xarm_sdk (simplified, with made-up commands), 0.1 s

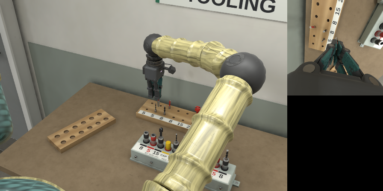R 874 -338 172, 1 -1 -100, -86 52 -1, 3. Base. Camera -268 -241 942, 83 -4 -56, -5 -100 -2
arm.set_servo_cartesian([874.3, -338.0, 171.7, -179.5, -0.1, -121.2])
arm.set_gripper_position(26)
base.move(0.0, 0.0, 0.0)

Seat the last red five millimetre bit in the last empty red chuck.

arm.set_servo_cartesian([818.6, -327.5, 184.2, -180.2, -0.3, -121.2])
arm.set_gripper_position(0)
